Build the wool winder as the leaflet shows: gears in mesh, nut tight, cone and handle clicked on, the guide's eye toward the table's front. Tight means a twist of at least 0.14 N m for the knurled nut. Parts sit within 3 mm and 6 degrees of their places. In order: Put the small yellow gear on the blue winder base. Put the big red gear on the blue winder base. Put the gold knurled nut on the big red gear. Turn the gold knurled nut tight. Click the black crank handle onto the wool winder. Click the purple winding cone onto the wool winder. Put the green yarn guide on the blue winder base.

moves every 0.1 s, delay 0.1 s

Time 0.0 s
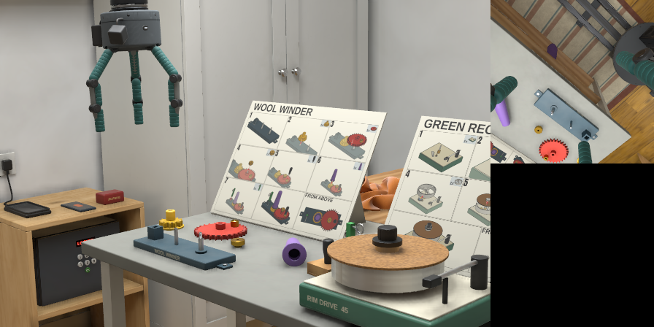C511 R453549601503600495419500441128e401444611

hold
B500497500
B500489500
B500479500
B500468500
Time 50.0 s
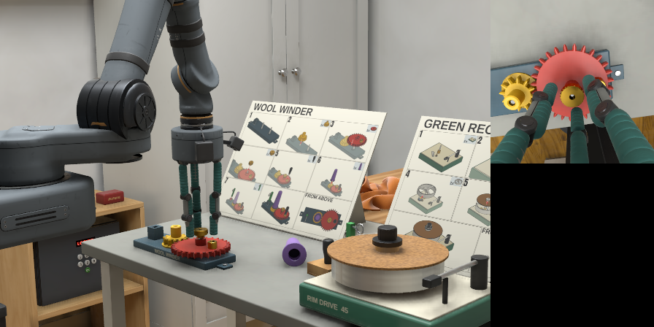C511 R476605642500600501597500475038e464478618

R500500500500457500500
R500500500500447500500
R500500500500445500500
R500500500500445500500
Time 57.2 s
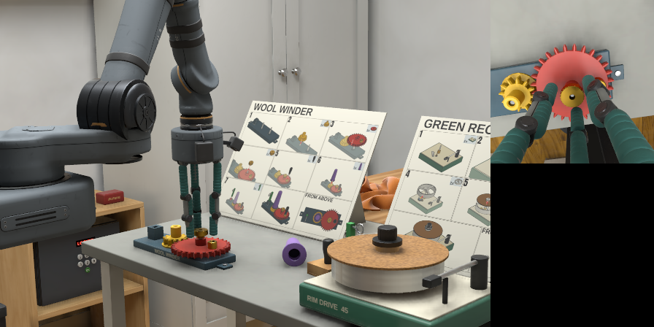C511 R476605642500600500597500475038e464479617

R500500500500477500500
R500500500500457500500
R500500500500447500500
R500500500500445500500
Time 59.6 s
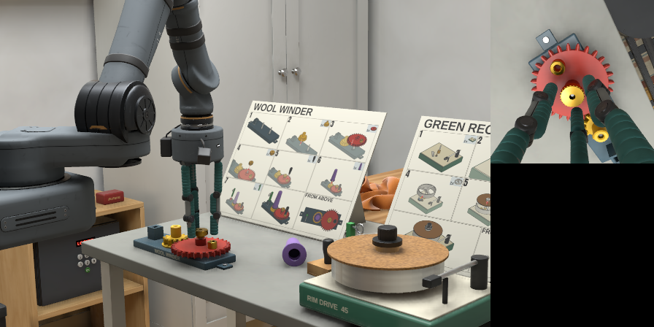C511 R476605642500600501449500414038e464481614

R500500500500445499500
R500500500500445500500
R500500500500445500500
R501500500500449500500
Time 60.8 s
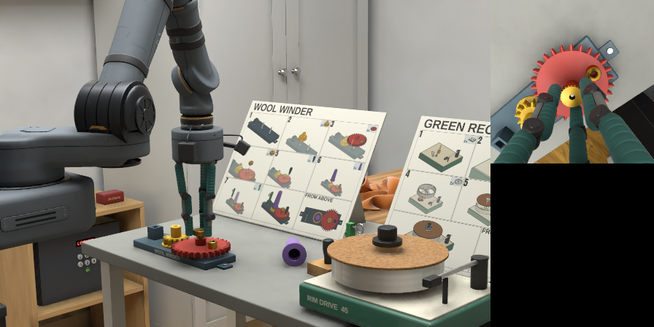C511 R476605642500600500571500429028e464481613

R500500500500522500500
R500500500500542500496
R500500500500551500500e500501499
R500500500500553500500
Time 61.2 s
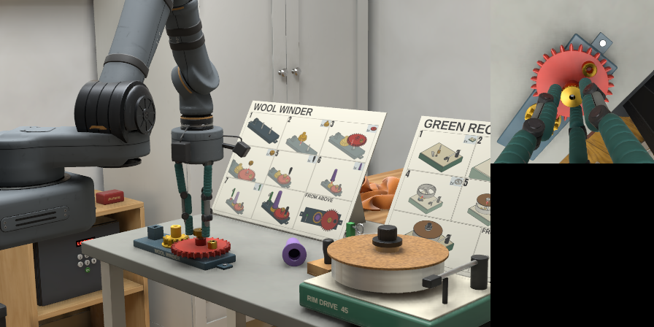C511 R476605642500600500536500407027e464481613

R500500500500553500500
R500500500500553500500
R500500500500553500500
R500500500500553501500
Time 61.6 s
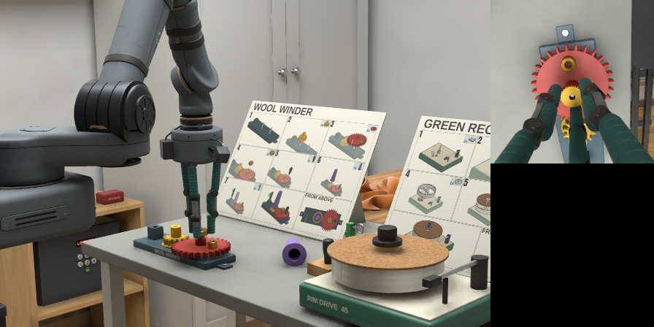C511 R476605642500600500468501405027e464481614

R500500500500553501500
R500500500500553500500
R500500500500553500500
R500499500500553501500e501501499
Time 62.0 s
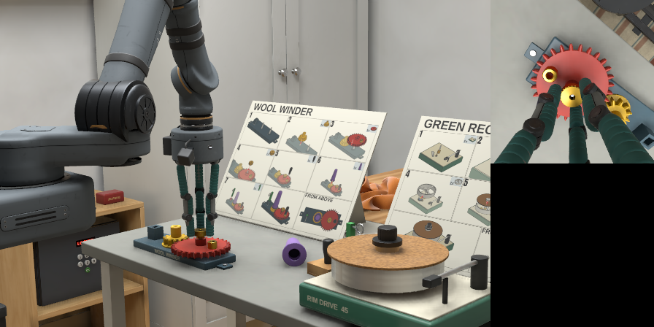C511 R476605642500600500406501465027e464480615

R500500500500553501500
R500500500500553500500
R500500500500553500500
R500499500500553500500
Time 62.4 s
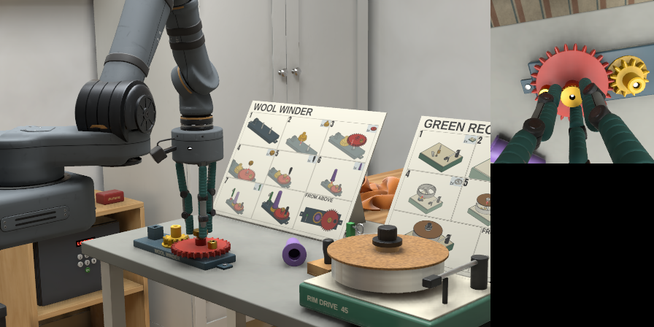C511 R476605642500600500406500533027e464480615

R500500500500553500500
R500500500500553500500
R500499500500553500500e499499498
R500499500500553500500
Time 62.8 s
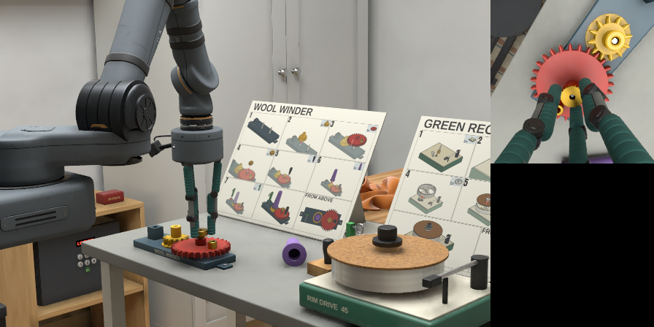C511 R476605642500600500457500590027e464480616

R500499500500554500500
R500500500500556500500
R500500500501561501500
R500500500501554501500
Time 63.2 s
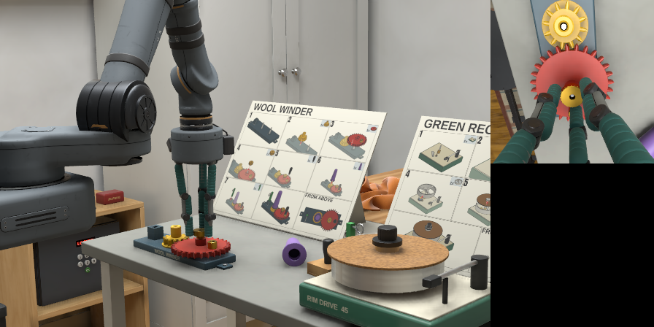C511 R476605642500600500540500591028e464479616

R500500500500535500500
hold
hold
hold
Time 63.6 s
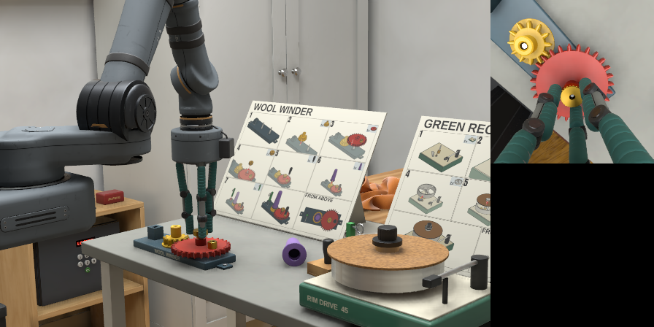C511 R476605642500600500573499568027e464479617

R500499500500500500511
hold
hold
hold
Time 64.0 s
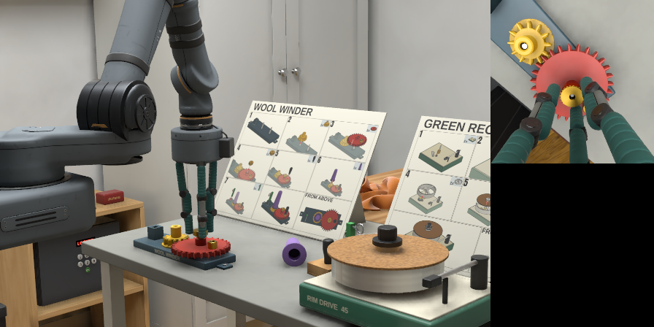C511 R476605642500600500574499568038e464479616

hold
hold
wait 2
R500489500
R503480499499499500504
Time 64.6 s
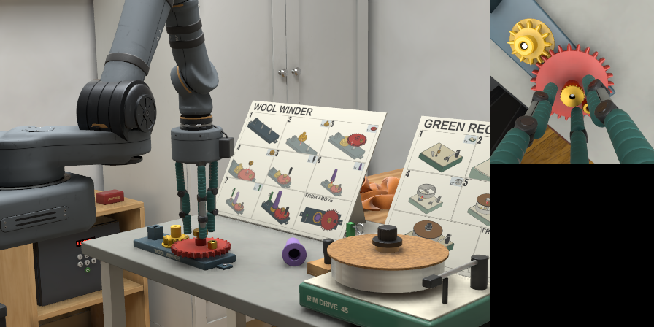C511 R476605642500600500574500568038e464479616

R513481495496495496500
R523489490493492492500
R530495488491490490500
R531498488490489490500
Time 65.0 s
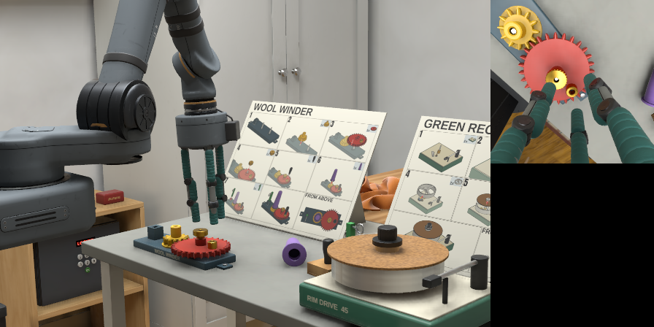C511 R483598639508600495568499574042e462476613

R531498487489489489500
R531498487488489489500
R531498488488489490500
R531498488488489491500
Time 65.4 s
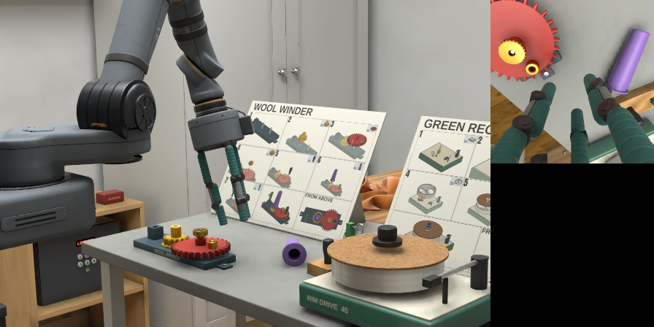C511 R496597634524595482555502584042e463478617

R532498487488489491500
R531498487487489491500
R531498487487490491500
R531498488486490491500
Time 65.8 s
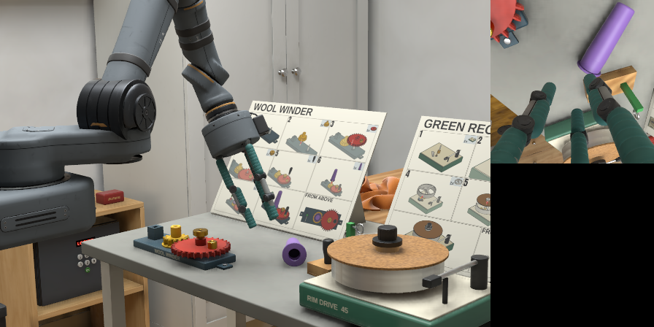C511 R509596628538587470542512590042e466481622

R531497487486490492500
R531497488486491493500
R530497487485491493500
R528499489486492493500
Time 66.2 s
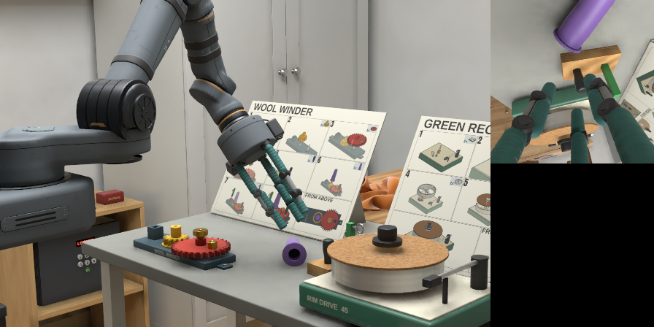C511 R523595623552576460531527591042e470487627

R521503492489494494500
R513507494493496496500
R506506497
hold
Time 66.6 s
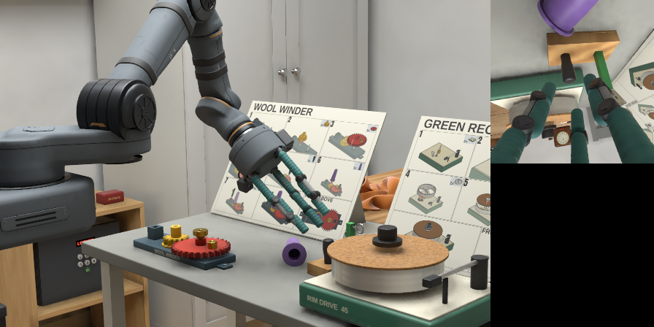C511 R530597620559566454527537589042e474494632

hold
R500500500
R501501499
R503507495499500500500
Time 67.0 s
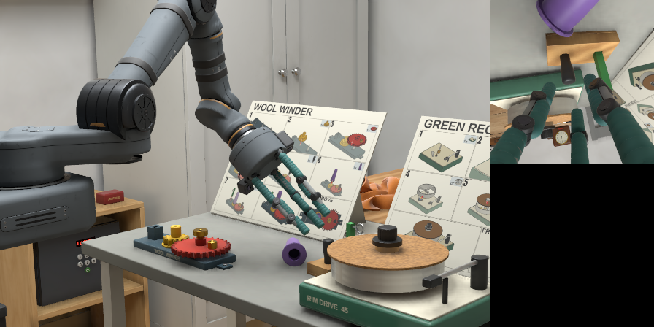C511 R531597620560566455527537589042e474495633

R507513491
R511516489
R514516488
R512513490
